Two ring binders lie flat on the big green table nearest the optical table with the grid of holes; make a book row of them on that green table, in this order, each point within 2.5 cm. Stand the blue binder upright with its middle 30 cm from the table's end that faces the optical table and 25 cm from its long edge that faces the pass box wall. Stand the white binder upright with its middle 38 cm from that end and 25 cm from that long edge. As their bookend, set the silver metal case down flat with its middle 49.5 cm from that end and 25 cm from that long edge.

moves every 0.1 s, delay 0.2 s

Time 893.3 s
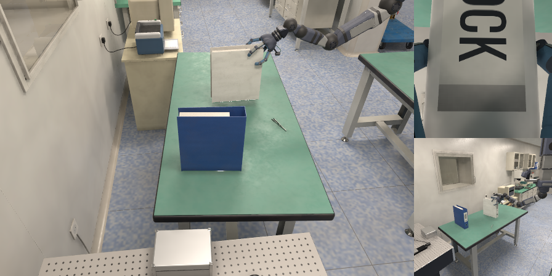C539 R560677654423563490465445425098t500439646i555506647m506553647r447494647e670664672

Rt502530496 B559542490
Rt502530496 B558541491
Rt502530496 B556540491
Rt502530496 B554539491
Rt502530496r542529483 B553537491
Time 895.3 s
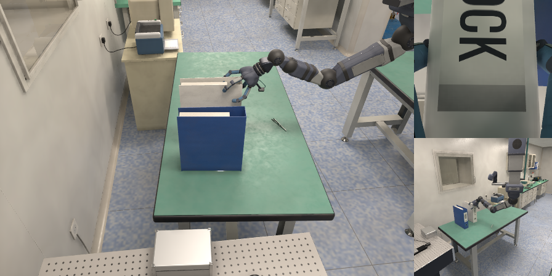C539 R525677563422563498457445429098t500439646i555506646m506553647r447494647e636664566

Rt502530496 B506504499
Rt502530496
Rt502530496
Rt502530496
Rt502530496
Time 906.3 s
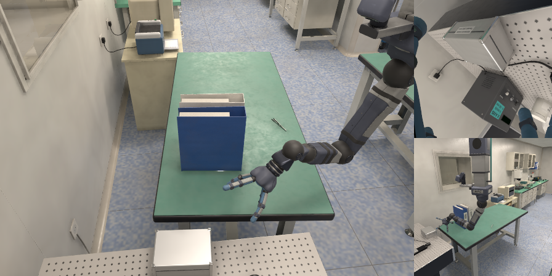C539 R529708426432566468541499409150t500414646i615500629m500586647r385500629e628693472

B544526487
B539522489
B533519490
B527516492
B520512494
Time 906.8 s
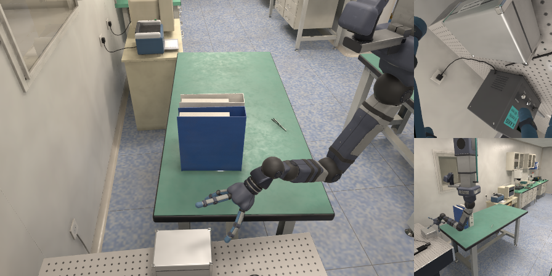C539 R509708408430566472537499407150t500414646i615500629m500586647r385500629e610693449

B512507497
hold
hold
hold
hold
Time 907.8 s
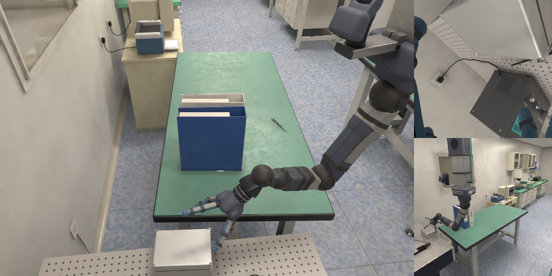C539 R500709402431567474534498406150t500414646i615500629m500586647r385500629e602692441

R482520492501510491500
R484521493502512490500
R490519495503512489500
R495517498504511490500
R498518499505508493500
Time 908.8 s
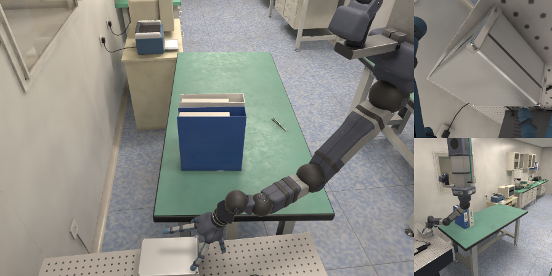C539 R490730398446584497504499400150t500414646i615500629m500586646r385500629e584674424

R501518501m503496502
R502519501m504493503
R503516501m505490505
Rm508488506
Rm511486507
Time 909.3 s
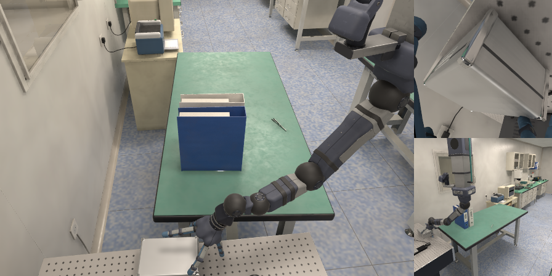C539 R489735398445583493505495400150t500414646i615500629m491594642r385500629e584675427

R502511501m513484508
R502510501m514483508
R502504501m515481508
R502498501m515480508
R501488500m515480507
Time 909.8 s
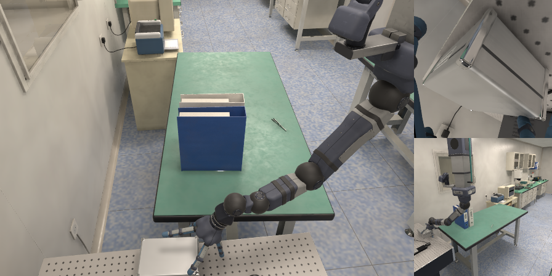C539 R489735398445583491506494400150t500414646i615500629m492593643r385500629e585677428

R499480499m515481506
R490480490m512485504
R482484482m501499500
R482489482m492510497
R489494488m491513496
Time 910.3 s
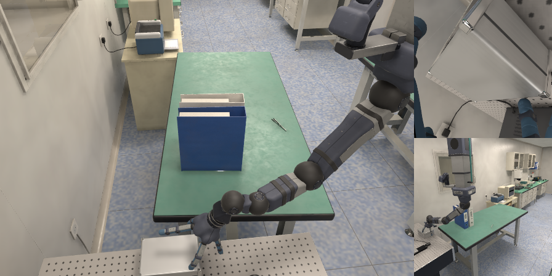C539 R486726395446584496505498400142t500414646i615500629m511572651r385500629e581671423

R496498494m493510497
R499500498500499500500
hold
hold
hold
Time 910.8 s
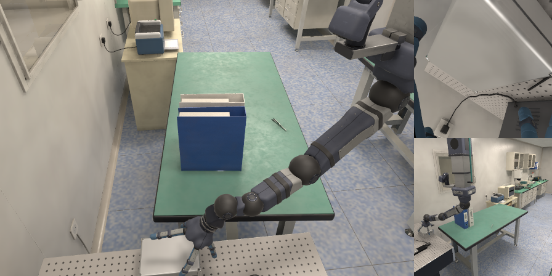C539 R482724390446584497505499400150t500414646i615500629m501585647r385500629e575659418

hold
R500500500
Re500502499
R500499500e500507499
Re501512499
Re501515498
Re500516497
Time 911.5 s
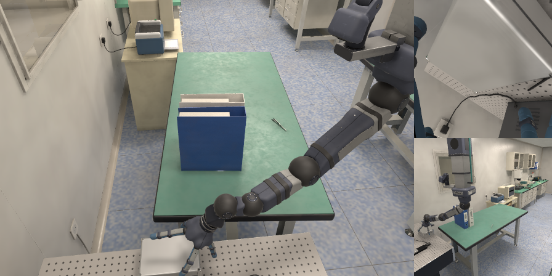C539 R482724391446584496505499400150t500414646i615500629m501585647r385500629e575661418

Re499516497
Re499514496
Re498513496
Re498512496
Re498511496
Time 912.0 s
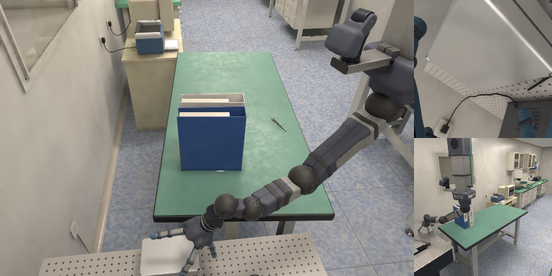C539 R482724390446584496505499400150t500414646i615500629m501585647r385500629e576670417

Re497510495
Re497509495
R500501500e497507495
Re498504497
hold
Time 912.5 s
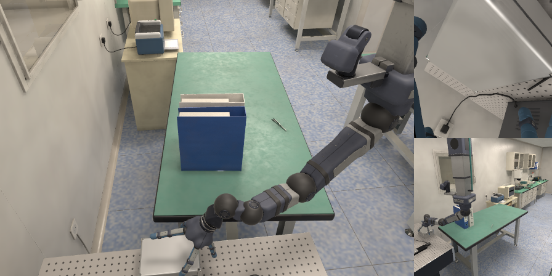C539 R482724391446584496505499400150t500414646i615500629m501585647r385500629e575676415

hold
hold
R500501500
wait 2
R498504501
R494510501501499500500
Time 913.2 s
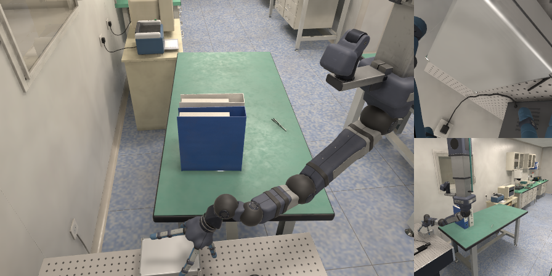C539 R482724390446584496505499400150t500414646i615500629m501585647r385500629e574677415

R492516502
R492519502
R495520502
R497518500
R498515499
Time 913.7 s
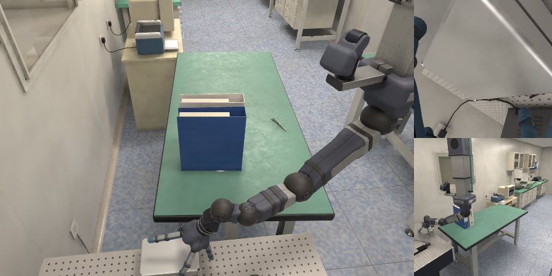C539 R479730391446584497506500400150t500414646i615500629m501585647r385500629e573677417

R498513500
R499509500
R500504500
hold
hold
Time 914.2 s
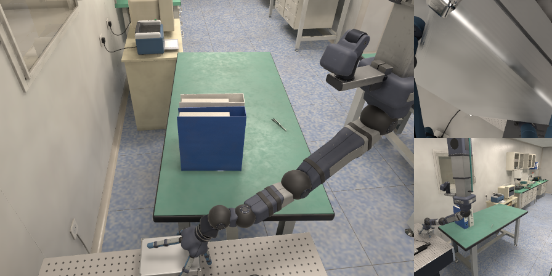C539 R478738391446584497506500400150t500414646i615500629m501585647r385500629e572675418

Rt500502501m499498500
Rm499495500
Rm500492500
Rm500490499
Rm500490499
Rm500490499
Rt500510503i499500501m500491502r501500501
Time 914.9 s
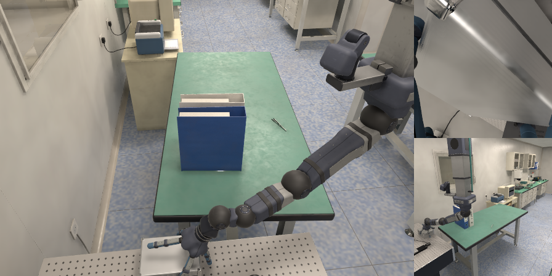C539 R478738391446584497506500400147t500414646i615500629m500577647r385500629e572676418

Rt500525506i495500504m500472503r504500503
Rt500538505i494500505m500452498r507500506
Rt500537504i494500505m500446495
R500500498i494500505m500444494r506500505
R500495498500499502500t500529503i494500505r506500505
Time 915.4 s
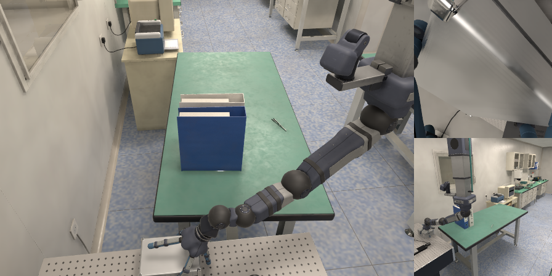C539 R478738392446584497506500400137t500421648i611500632m500574647r389500632e572676418

R499489498500499503500i493500505m500446495r507500505
R497483498499499504500i493500505
R493478497499497505500
R491478496498494506500t500527503i496500503m496444495
R489473495497491507500i497500502m494444495
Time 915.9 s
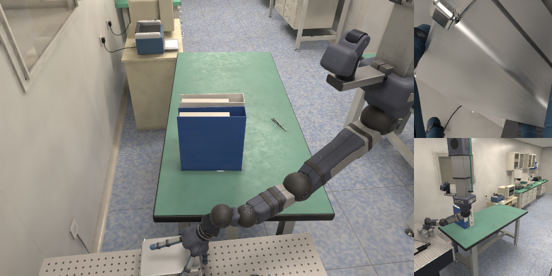C539 R477735391444583495507500400135t500425648i602500639m503575647r399500640e573679418

R487470495497489507500i497500502m493444495
R488471496498487508500
R490471499499487508500
R489468504499489508500
R483464511499494507500
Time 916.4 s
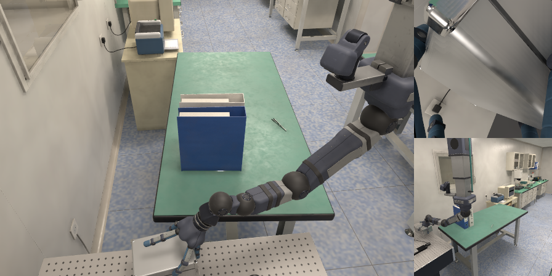C539 R473723388438576482525498403135t500425648i603501639m502575647r402500642e573683424

R478461519499500505500
R475458524499504504500
R476458525499505503500m493444495
R478458526499505504500
R479458527499505504500
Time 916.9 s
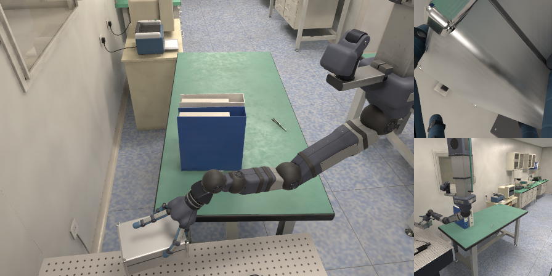C539 R463705396433570477532500405134t500425648i603501639m502575647r402500642e567678431

R481459527499505503500
R482458528499505503500
R485457528499505504500
R487458528499504504500
R489463526499504503500
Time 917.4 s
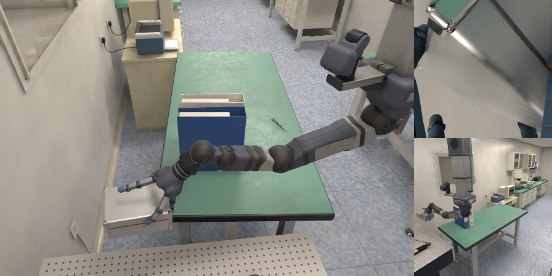C539 R453684410428568483523500403134t500425648i603501639m501575647r402500642e559663436

R491468522500504503500
R494476515
R496483509500501502500t501526503m493443495
R498491505
R499495502
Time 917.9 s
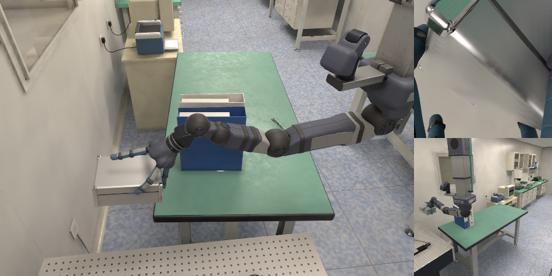C539 R447667423425565488517500401134t500425648i603501639m501575647r402500642e556651441

hold
hold
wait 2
R498496499
hold
R498495500
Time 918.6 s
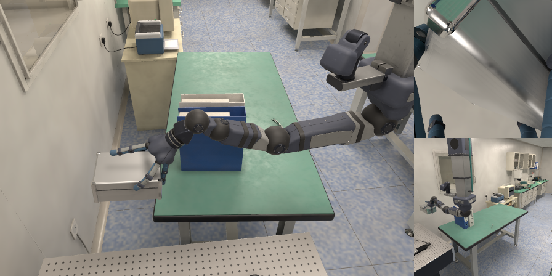C539 R447665425425565488516500401134t500424648i603501639m501575647r402500642e555650442

Rt501526503m493443494
Rt501526503
Rt501526503
R499495499t501526503
R499488499t501526503e500490499
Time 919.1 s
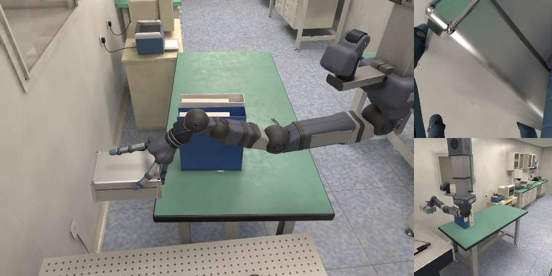C539 R447665425425565488516500401135t500424648i603501639m500575647r402500642e555649442

R499479500t501526503e500481500
R498472500t501526503m494443494e500476500
R499471500t501526503e500475500
R500468500t501526503e500473500
R499468500t501526503e500474500
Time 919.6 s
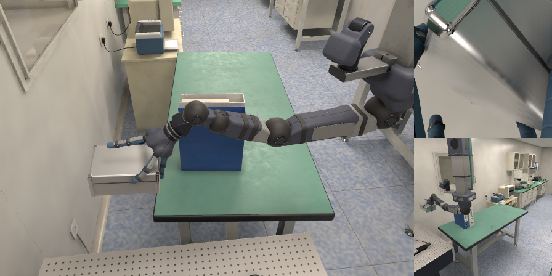C539 R447657424425565488516500401135t500424648i603501639m500574647r402500642e555642442

R499473500t501526503e500477500
R500480500t502526503m495443494e500482500
R500488500t502527503
R499494500t502527503
Rt502527503
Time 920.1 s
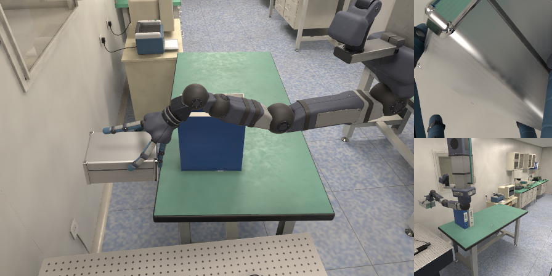C539 R447644424425565488516500401135t500424648i603501639m500574647r401500642e555629442

Rt501526503
Rt501526503
Rt501526503
Rt501527503 B498498500
Rt501527503r498500499 B496493498
Rt501527503 B492485496
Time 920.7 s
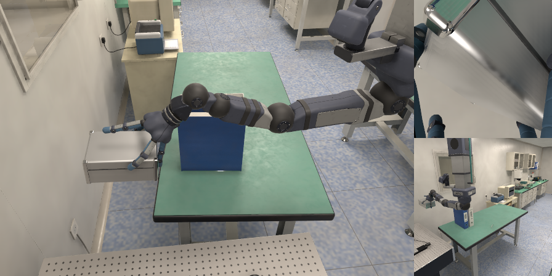C539 R447644424425565488516500401135t500423648i603500639m500574647r401500642e555628442

Rt501526503 B488478494
Rt501526503m495442493 B483471493
Rt501526503 B480465491
Rt501526503 B477459489
Rt501527503 B474454488
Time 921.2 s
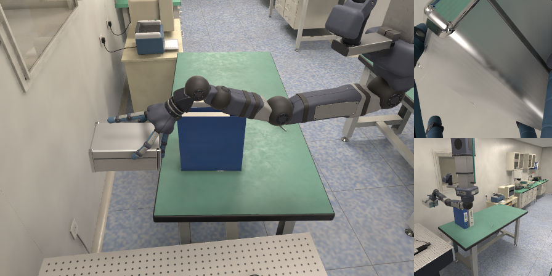C539 R448644438425565489514500401135t500423648i603500639m500574647r400500640e556628453

Rt501527503 B471449487
Rt501527503 B468446486
Rt501526503 B467443485
Rt501526503 B466440485
Rt501526503 B465439485
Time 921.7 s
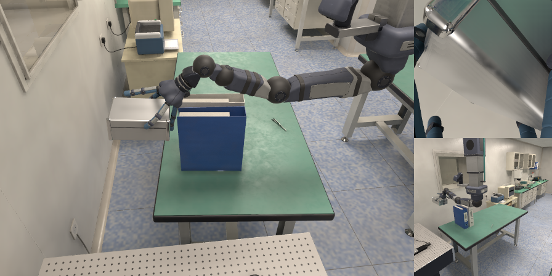C539 R452644476424565493510500400135t500423648i603500639m500574647r400500640e561628486

Rt501527503 B464439484
Rt501527503 B465439484
Rt501527503 B466440485
Rt501527503 B467443485
Rt501527503 B468446486
